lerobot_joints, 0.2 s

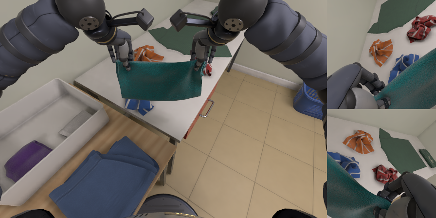R joints 84 36 -60 117 60 -102 64, 512 -106 1127, 0 0 -100, 100 8 1, 2, tips 17 41 123, 23 58 126, 4 58 125, -13 52 122, -28 53 109. L joints 85 37 -62 117 62 -102 65, 512 114 1128, 0 1 -100, -100 7 0, 3, tips 19 -41 123, 21 -60 126, 4 -59 125, -13 -53 122, -27 -55 109. Torso joints 706. Base. Head 0 53. Camera 125 0 1410, 61 0 -80, 0 -100 0
{"right_j1.pos": 83.7, "right_j2.pos": 35.6, "right_j3.pos": -60.3, "right_j4.pos": 117.1, "right_j5.pos": 60.4, "right_j6.pos": -102.5, "right_j7.pos": 64.5, "right_grip.pos": 2, "right_thumb_x.pos": 16.8, "right_thumb_y.pos": 41.3, "right_thumb_z.pos": 122.7, "right_index_x.pos": 22.7, "right_index_y.pos": 58.1, "right_index_z.pos": 125.9, "right_middle_x.pos": 4.5, "right_middle_y.pos": 57.7, "right_middle_z.pos": 125.3, "right_ring_x.pos": -12.7, "right_ring_y.pos": 51.9, "right_ring_z.pos": 122.1, "right_little_x.pos": -28.0, "right_little_y.pos": 53.3, "right_little_z.pos": 109.3, "left_j1.pos": 85.4, "left_j2.pos": 37.2, "left_j3.pos": -61.9, "left_j4.pos": 117.0, "left_j5.pos": 62.0, "left_j6.pos": -101.7, "left_j7.pos": 64.8, "left_grip.pos": 4, "left_thumb_x.pos": 18.6, "left_thumb_y.pos": -41.1, "left_thumb_z.pos": 123.2, "left_index_x.pos": 21.4, "left_index_y.pos": -60.3, "left_index_z.pos": 126.1, "left_middle_x.pos": 4.3, "left_middle_y.pos": -58.7, "left_middle_z.pos": 125.3, "left_ring_x.pos": -12.7, "left_ring_y.pos": -52.7, "left_ring_z.pos": 121.9, "left_little_x.pos": -27.2, "left_little_y.pos": -55.0, "left_little_z.pos": 109.2, "t1.pos": 706.5, "forward.pos": 0.0, "left.pos": 0.0, "turn_left.pos": 0.0, "pan.pos": -0.1, "tilt.pos": 52.7}

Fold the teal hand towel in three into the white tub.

{"right_j1.pos": 83.8, "right_j2.pos": 35.7, "right_j3.pos": -60.3, "right_j4.pos": 117.2, "right_j5.pos": 60.4, "right_j6.pos": -102.5, "right_j7.pos": 64.6, "right_grip.pos": 0, "right_thumb_x.pos": 18.5, "right_thumb_y.pos": 66.4, "right_thumb_z.pos": 110.4, "right_index_x.pos": 19.5, "right_index_y.pos": 40.1, "right_index_z.pos": 118.6, "right_middle_x.pos": 4.7, "right_middle_y.pos": 48.3, "right_middle_z.pos": 120.9, "right_ring_x.pos": -12.7, "right_ring_y.pos": 52.3, "right_ring_z.pos": 121.9, "right_little_x.pos": -27.9, "right_little_y.pos": 53.2, "right_little_z.pos": 109.3, "left_j1.pos": 85.4, "left_j2.pos": 37.2, "left_j3.pos": -61.9, "left_j4.pos": 117.1, "left_j5.pos": 62.0, "left_j6.pos": -101.8, "left_j7.pos": 64.8, "left_grip.pos": 0, "left_thumb_x.pos": 18.8, "left_thumb_y.pos": -67.0, "left_thumb_z.pos": 110.3, "left_index_x.pos": 19.7, "left_index_y.pos": -41.1, "left_index_z.pos": 118.8, "left_middle_x.pos": 4.5, "left_middle_y.pos": -50.9, "left_middle_z.pos": 121.7, "left_ring_x.pos": -12.6, "left_ring_y.pos": -52.5, "left_ring_z.pos": 121.8, "left_little_x.pos": -27.1, "left_little_y.pos": -55.4, "left_little_z.pos": 109.2, "t1.pos": 706.5, "forward.pos": 0.0, "left.pos": 0.0, "turn_left.pos": 7.3, "pan.pos": -0.1, "tilt.pos": 52.8}
